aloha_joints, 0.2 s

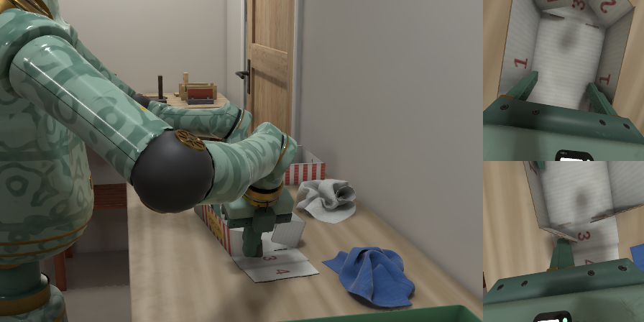R joints 54 45 -72 104 98 -81 -19, 412 -145 30, -3 38 -93, 100 7 -1, 0. L joints 47 21 -61 91 85 -89 -6, 444 15 17, 2 -42 -91, -100 -5 0, 94. Torso joints 389. Base. Camera 144 -1097 443, 25 94 -25, 97 -25 1
[0.814, 0.365, -1.064, 1.590, 1.484, -1.555, -0.108, 0.86, 0.946, 0.793, -1.255, 1.820, 1.719, -1.412, -0.324, 0.00, 0.389, 0.000, 0.000, 0.000]

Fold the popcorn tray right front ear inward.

[0.804, 0.361, -1.068, 1.581, 1.465, -1.543, -0.116, 0.86, 0.973, 0.706, -1.269, 1.764, 1.702, -1.429, -0.282, 0.00, 0.389, 0.000, 0.000, 0.000]
